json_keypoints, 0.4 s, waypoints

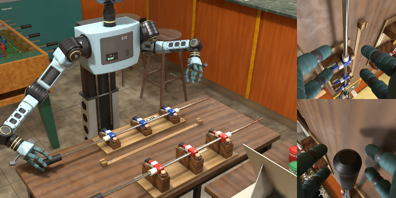R 339 -533 896, 65 52 -55, -64 0 -77, 48, tips 19 -32 131, 19 32 131, -19 34 131, -19 -33 131. L 265 407 1002, 50 -49 -71, 82 0 57, 37, tips 19 27 132, 19 -27 131, -19 -27 131, -19 27 131. Base. Camera 1645 -957 1922, -70 53 -48, 60 80 0
{"right": {"points": [261.0, -595.8, 961.2, 361.3, -532.9, 921.9, 317.3, -532.8, 869.5], "thumb": [19.0, -32.5, 131.4], "index": [18.6, 32.1, 130.8], "middle": [-18.6, 34.5, 131.4], "ring": [-18.6, -32.5, 131.3]}, "left": {"points": [205.6, 466.4, 1087.5, 288.9, 407.1, 1018.4, 241.8, 406.9, 985.7], "thumb": [19.0, 26.5, 131.5], "index": [18.6, -27.0, 131.0], "middle": [-18.6, -27.2, 131.0], "ring": [-18.6, 27.3, 131.2]}, "base": [0.0, 0.0, 0.000]}

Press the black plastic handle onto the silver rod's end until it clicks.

{"right": {"points": [250.7, -600.7, 971.5, 351.3, -537.8, 932.6, 306.7, -537.6, 879.4], "thumb": [19.0, -33.1, 131.4], "index": [18.6, 33.1, 130.7], "middle": [-18.6, 32.7, 131.4], "ring": [-18.6, -33.8, 131.2]}, "left": {"points": [205.6, 466.2, 1087.6, 288.9, 407.1, 1018.4, 241.8, 406.9, 985.7], "thumb": [19.0, 26.6, 131.5], "index": [18.6, -27.1, 130.9], "middle": [-18.6, -27.3, 130.9], "ring": [-18.6, 26.9, 131.0]}, "base": [-0.1, 0.2, 0.000]}
